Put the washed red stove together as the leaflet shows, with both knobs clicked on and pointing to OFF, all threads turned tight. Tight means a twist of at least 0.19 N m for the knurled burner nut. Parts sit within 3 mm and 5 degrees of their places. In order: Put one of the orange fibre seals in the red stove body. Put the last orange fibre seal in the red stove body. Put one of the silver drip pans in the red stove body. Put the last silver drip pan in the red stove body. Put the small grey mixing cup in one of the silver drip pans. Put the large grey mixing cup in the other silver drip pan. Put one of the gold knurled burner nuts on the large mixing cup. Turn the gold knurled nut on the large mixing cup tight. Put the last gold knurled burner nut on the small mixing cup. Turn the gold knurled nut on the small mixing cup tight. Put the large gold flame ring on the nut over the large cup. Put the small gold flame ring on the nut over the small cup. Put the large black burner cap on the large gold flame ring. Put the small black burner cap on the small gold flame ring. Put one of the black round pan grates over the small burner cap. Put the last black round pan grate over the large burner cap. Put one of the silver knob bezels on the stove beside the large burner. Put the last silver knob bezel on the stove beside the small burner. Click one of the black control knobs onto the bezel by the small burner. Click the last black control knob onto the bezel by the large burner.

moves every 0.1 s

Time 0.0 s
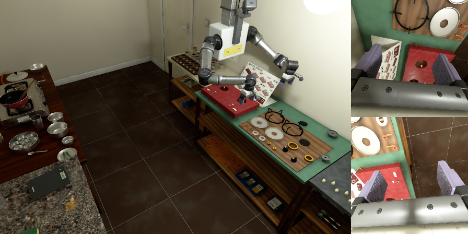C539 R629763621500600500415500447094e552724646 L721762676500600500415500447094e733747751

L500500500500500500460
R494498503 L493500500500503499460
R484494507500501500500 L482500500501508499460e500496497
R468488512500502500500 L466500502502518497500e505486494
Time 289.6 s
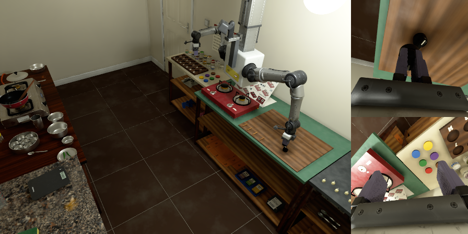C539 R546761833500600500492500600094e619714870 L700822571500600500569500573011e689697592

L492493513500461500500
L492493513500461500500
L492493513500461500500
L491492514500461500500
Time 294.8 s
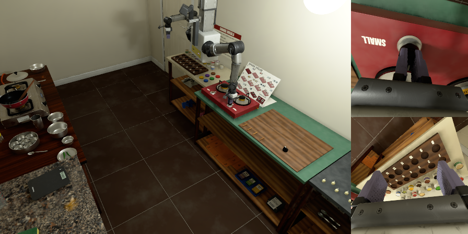C539 R474761947500600500491500600094e546714985 L621821700500600500447499585011e617694707

L500512500
L500507500
hold
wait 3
L500504500
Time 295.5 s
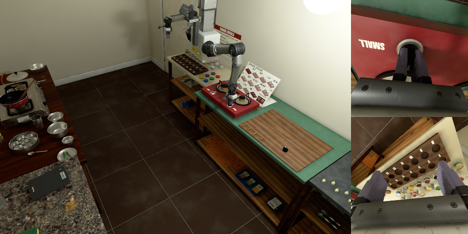C539 R474761947500600500491500600094e546714985 L621825700500600500447500585012e618697707

L500507500
L500510500
L500513500
L500514500
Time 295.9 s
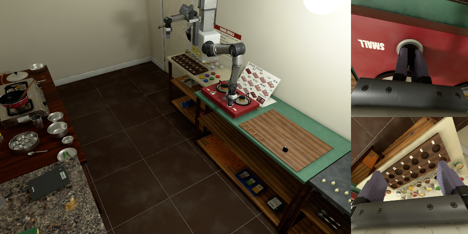C539 R474761947500600500491500600094e546714985 L621825700500600500447500585012e619697707

hold
L499513500
hold
hold
L500509500
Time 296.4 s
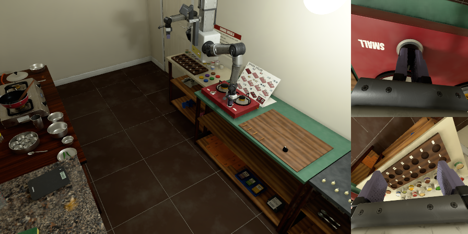C539 R474761947500600500491500600094e546714985 L621825700500600500447500585012e619697707

L500505500
L500501500
L500498500
L500497500
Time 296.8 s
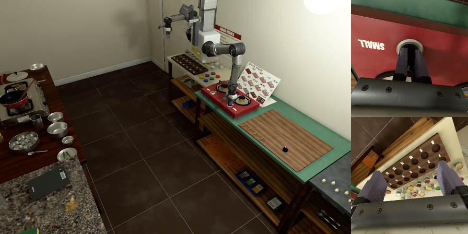C539 R474761947500600500491500600094e546714985 L621825700500600500447500585012e619697707

hold
hold
L500500499500500500500
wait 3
L500500500500500500515
hold
hold
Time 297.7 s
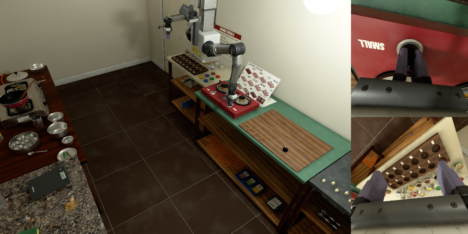C539 R474761947500600500491500600094e546714985 L621825700500600500447500585011e619697707

hold
hold
hold
L500499500
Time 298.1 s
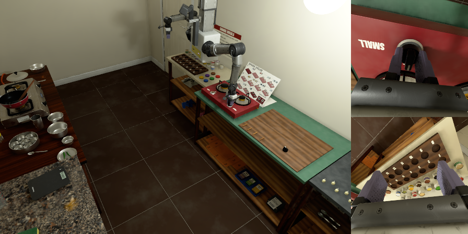C539 R474761947500600500491500600094e546714985 L621825700500600500447500585027e619697707

L500492500
L500484499
L499480491500506500500
L499482481501513500500
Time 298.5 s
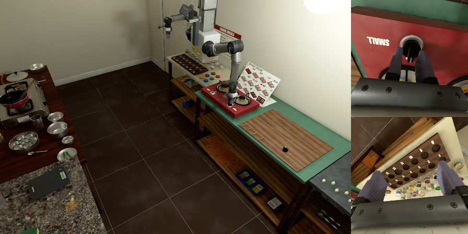C539 R474761947500600500491500600094e546714985 L621819699500600500449500586027e615692708

L498489472501525500500
L498497467500537500500
L498503468500544500500
L499505470500545500500
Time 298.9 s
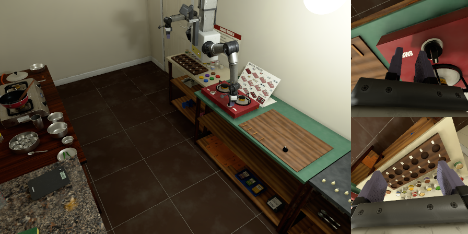C539 R474761947500600500491500600094e546714985 L620817685500600501503499600027e605692704

L499505472500545500500
L499505472500545501500
L499505473500545501500
L498505472499545500500
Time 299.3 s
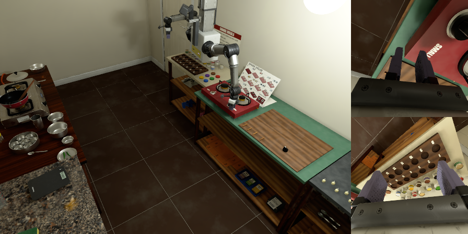C539 R474761947500600500491500600094e546714985 L620819673500600501564499577027e606697702

L498505470499543500500
L498505469500541500500
L499505472500533500500
L499504477499524500500
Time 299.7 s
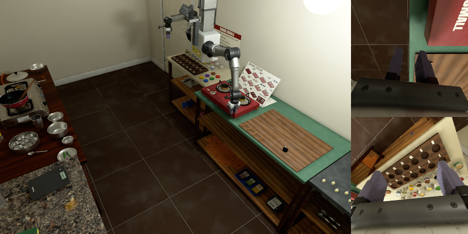C539 R474761947500600500491500600094e546714985 L619821661501600501594499533027e609703700

L499502486499513500500
L500501495500505500500
hold
hold
hold
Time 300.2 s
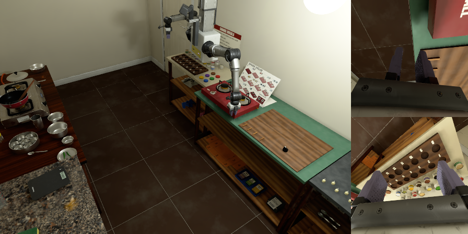C539 R474761947500600500491500600094e546714985 L619822659500600500597499525027e610706700

B500504501
B498511502
B496520504
B495530507
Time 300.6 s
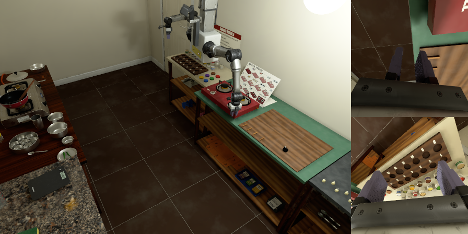C539 R475761943500600500491500600094e548714981 L622822656500600500597500526027e613706697

L501499498 B494539509
B492547510
B491553511
B492559513
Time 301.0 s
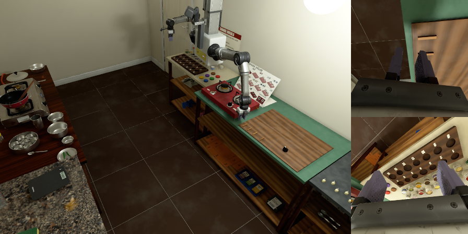C539 R482761924500600500488500599094e553714965 L637822641500600500596499529027e627706682

B492564514
B491568515
B491571516
B492572516
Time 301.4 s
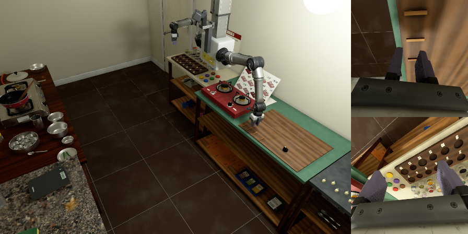C539 R493761896500600500483500599094e562714939 L660822620501600500595499533027e648706660

B493572516
B495570515
B496567514
B496562513
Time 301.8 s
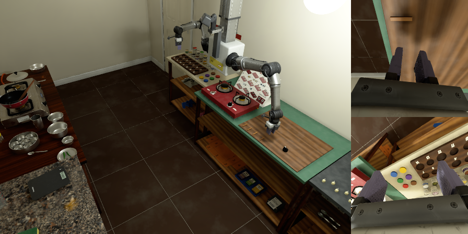C539 R504761865500600500479500598094e572714912 L684822597500600500593500537027e670706637

B497557513
B498551512
B498544510
B499536508
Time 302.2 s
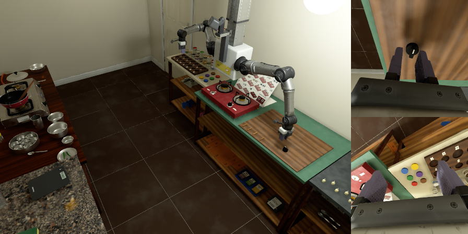C539 R513761843500600500476500597094e579714892 L702822581500600500592500540027e686706620

B500527506
B500518504
B500508501
hold
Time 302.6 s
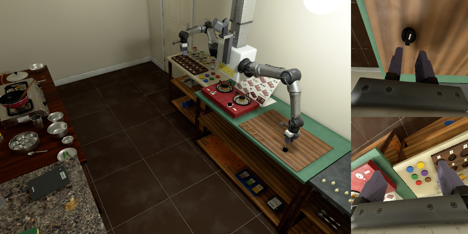C539 R516761834500600500475500597094e581714884 L708822574500600500591499541027e692706614

hold
hold
hold
hold
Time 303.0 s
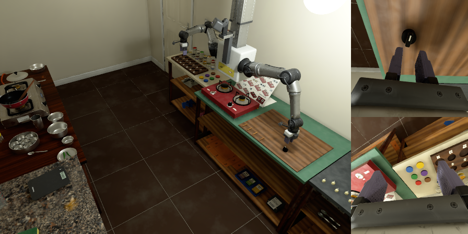C539 R516761835500600500475500597094e581714884 L708822575500600500591499541027e692706614

hold
hold
L500509499500502500500
L501519498500504500500
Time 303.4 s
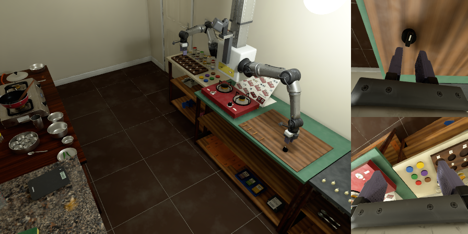C539 R516761835500600500475500597094e581714884 L708822575500600500591499541027e692707614

L501528498500506500500
L500532498500507500500
L500532499500505500500
L500528500
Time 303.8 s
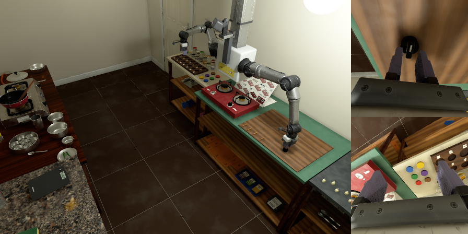C539 R516761835500600500475500597094e581714884 L708836574500600501595499532027e694718612

L500520500
L500512500
L500505500
hold
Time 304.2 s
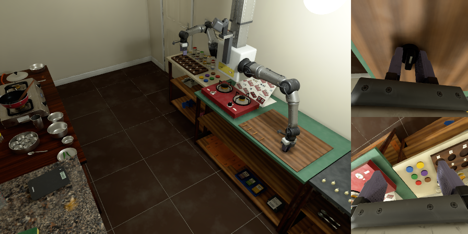C539 R516761835500600500475500597094e581714884 L708841574500600500595499532027e695724611

hold
L500500500500500500474
hold
hold
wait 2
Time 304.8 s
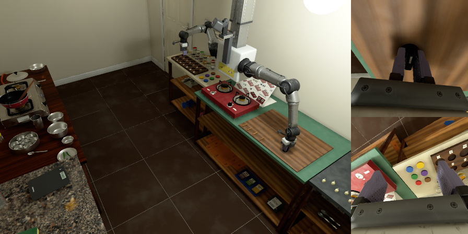C539 R516761835500600500475500597094e581714884 L708842574501600500595499532014e695724611

hold
hold
hold
L500499500
L500492500
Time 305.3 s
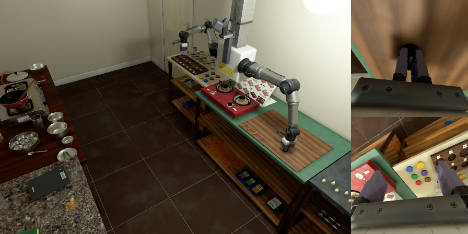C539 R516761835500600500475500597094e581714884 L708841574500600500595499532011e695724611

L499484502500502500500
L498474511500507500500
L497468523500514500500
L496467534500523501500
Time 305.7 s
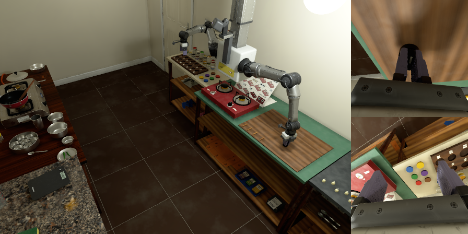C539 R516761835500600500475500597094e581714884 L707830580501600499598499518011e694712613

L495469541501531501500
L495472542501535500500
L495474540500535500500
L495475540500535500500
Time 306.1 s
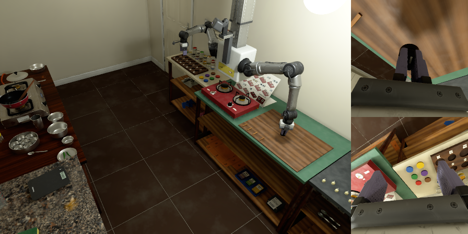C539 R516761835500600500475500597094e581714884 L705818598500600499595500470011e697696621

L495475540501535500500
L495474541501534500500
L494474540501530501500
L495479532500521501500
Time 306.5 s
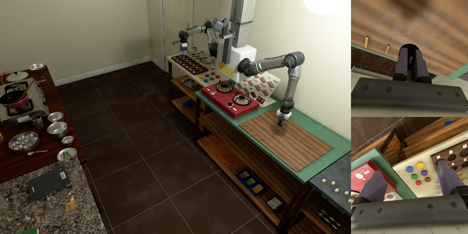C539 R516761835500600500475500597094e581714884 L702807614500600500572500430011e698683631

L497486522500513500500
L499493511
hold
L500500500
hold
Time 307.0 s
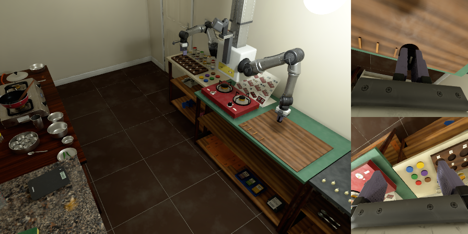C539 R516761835500600500475500597094e581714884 L702805619500600500566500425011e697678634

hold
B500496499
B500490499
B500483498
B500476496
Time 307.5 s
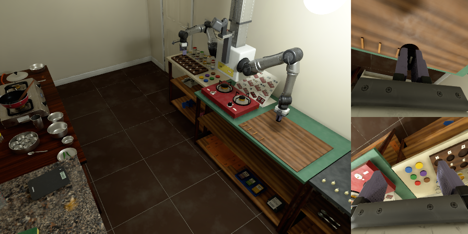C539 R515761838500600500475500597094e580714888 L700805621500600500566500425011e695678637

B500469495
B501463494
B501457494
B500451493
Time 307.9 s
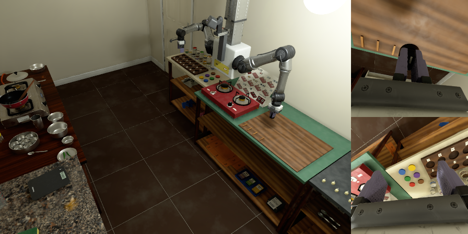C539 R509761850500600500476500597094e574714901 L691805631500600500565500424011e685678648

B501446492
L500501502 B502441491
B502437490
B503433489
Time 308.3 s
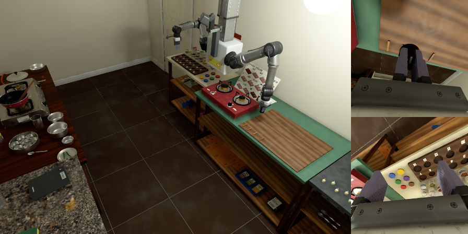C539 R499761873500600500479500598094e565714923 L676805649500600500563500423011e670678667

B504430489
B504428489
B504427489
B505425489
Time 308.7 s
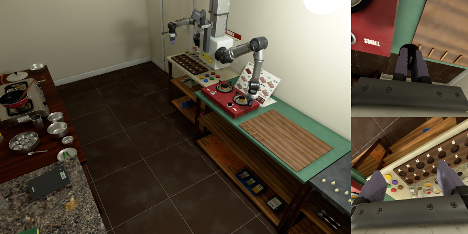C539 R485761905500600500482500598094e554714949 L653805675500600500560500420011e650678691

B507424489
B507425488
B507426488
B508428489
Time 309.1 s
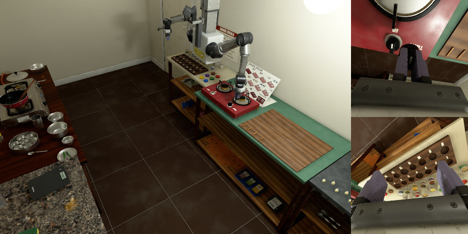C539 R473761932500600500485500599094e542714978 L634805697500600500558500419011e629678716

B508430490
B508434490
B508437490
B508441490
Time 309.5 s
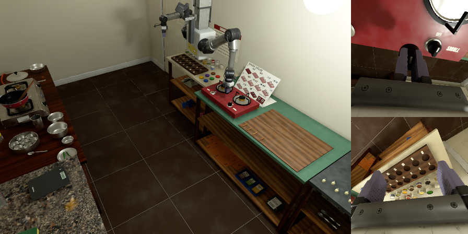C539 R459761963500600500489500599094e531714999 L613805723500600500555500417011e610678738

B508446491
B508451493
B507456494
B506463494
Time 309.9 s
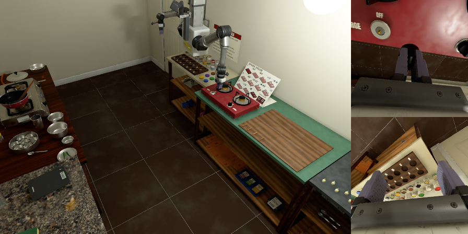C539 R450761983500600500491500600094e523714999 L598805740500600500553500415011e596678755

B505469495
B504476496
B503482497
B502489498
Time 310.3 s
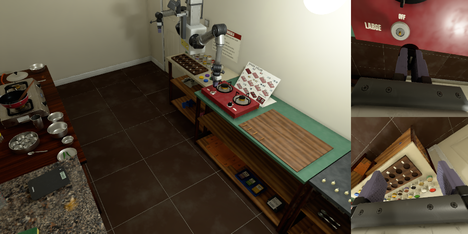C539 R446761994500600500492500600094e519714999 L590805749500600500552500415011e589678764

hold
hold
hold
hold
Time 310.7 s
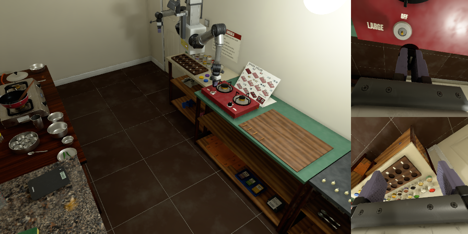C539 R446761995500600500492500600094e518714999 L590805749500600500552500415011e588679765

hold
L496507508
L493514514
L493520513
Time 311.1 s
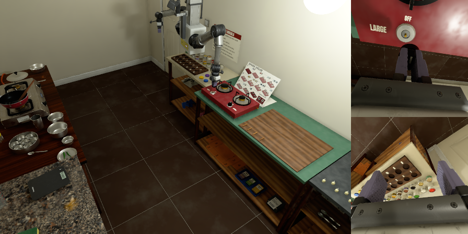C539 R446761995500600500492500600094e518714999 L588808752500600500552500415011e586680762

L497521506
L500514502
L500505500
hold
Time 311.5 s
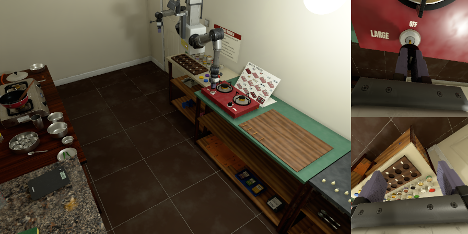C539 R446761995500600500492500600094e518714999 L588814754500600500552500415011e584686758

L500500500
hold
hold
L500500499
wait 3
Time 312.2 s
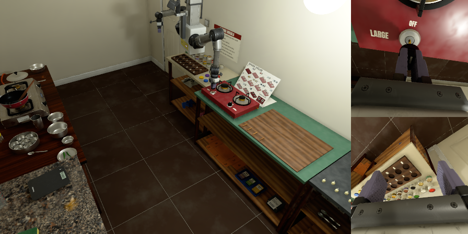C539 R446761995500600500492500600094e518714999 L588814753500600500552500415011e584686758

L500509499501499498500
L500518499502499497500
L500521500
L500518500501500499500
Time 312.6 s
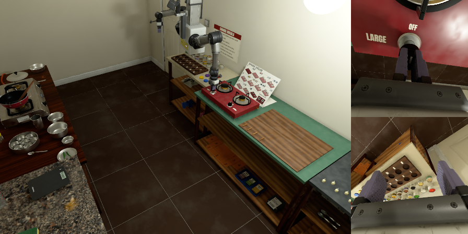C539 R445761995500600500492500600094e518714999 L587819753502600502553500415011e580692753

L501515500
L500511500
L500506500
L500502500
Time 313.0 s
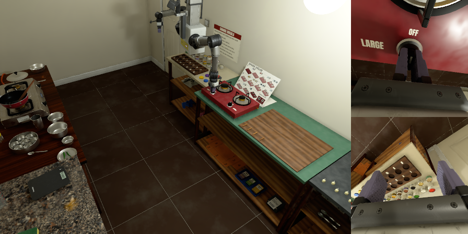C539 R445761995500600500492500600094e518714999 L588824753503600502553500415011e579697750

hold
hold
L500503500
L500507500
L500510500
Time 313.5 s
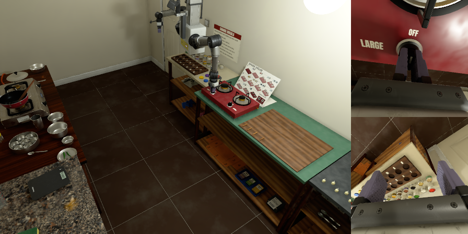C539 R446761995500600500492500600094e518714999 L588825753503600502553500415011e579697750

L500512500
L500512500
hold
hold
L500508500
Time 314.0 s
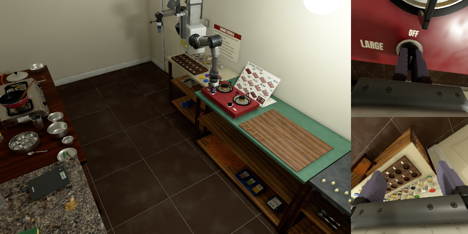C539 R446761995500600500492500600094e518714999 L588825753502600502553500415011e580697750

L500505500
L500501500
L500498499
L500497499
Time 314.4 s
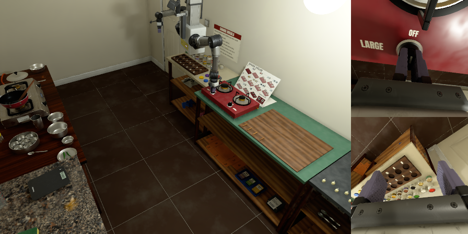C539 R446761995500600500492500600094e518714999 L588825753502600501553500415011e580697750

hold
hold
L500500499500500500500
hold
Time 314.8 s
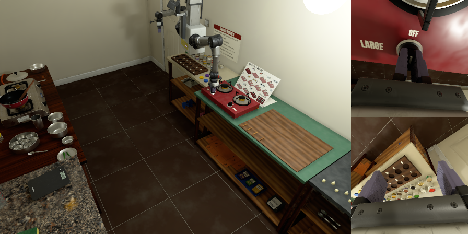C539 R446761995500600500492500600094e518714999 L588825753501600501553500415011e581697750

hold
hold
L500500500500500500500
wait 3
L500500500500500500540
L500500500500500500540
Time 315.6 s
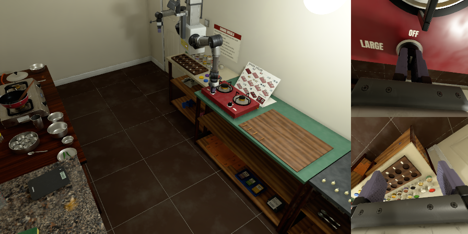C539 R446761995500600500492500600094e518714999 L588825753501600501553500415011e581697750

L500500500500500500540
L500500500500500500540
L500500500500500500540
L500500500500500500540
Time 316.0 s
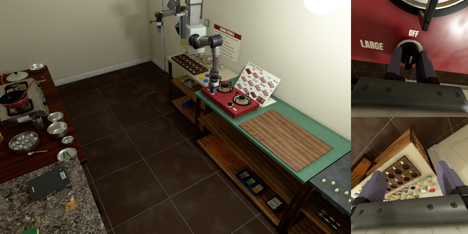C539 R446761995500600500492500600094e518714999 L588825753501600501553500415029e581697750

L500500500500500500536
hold
hold
hold
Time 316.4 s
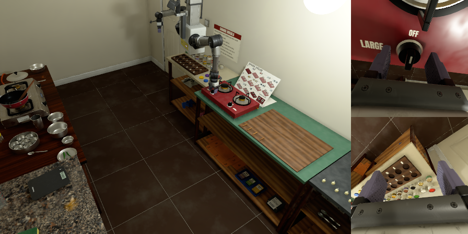C539 R446761995500600500492500600094e518714999 L588825753501600501553500415069e581697750

hold
L500494499501500499500
L500486499501500498500
L499476499
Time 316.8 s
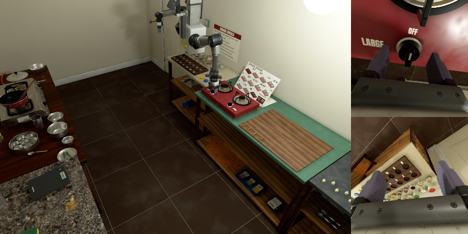C539 R446761995500600500492500600094e518714999 L588822753502600501553500415070e580694751

L499470500
L496461498
L492451495
L487447491
